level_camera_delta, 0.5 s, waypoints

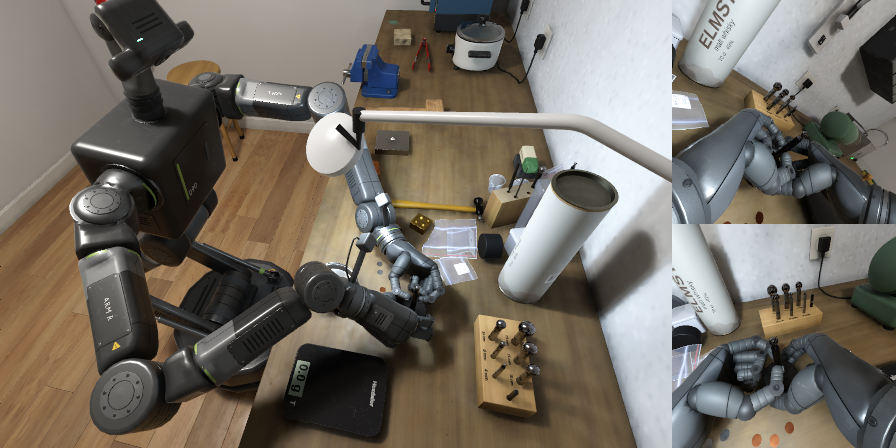R 119 629 317, 46 77 45, 70 0 -71, 49, tips 16 13 125, 24 76 125, 6 77 125, -10 43 56, -22 42 51. L 118 591 312, -23 14 -96, -97 0 23, 4, tips 18 -33 107, 18 -59 108, 6 -45 62, -10 -43 56, -22 -42 51. Camera 658, -4 75 66, 100 5 0

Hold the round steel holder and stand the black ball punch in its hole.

R500499500500500500485t504531494i498485497m500484495r500500500l500500500 L500499500500500500514t500510500i498491500m500502511r500502508l501502506
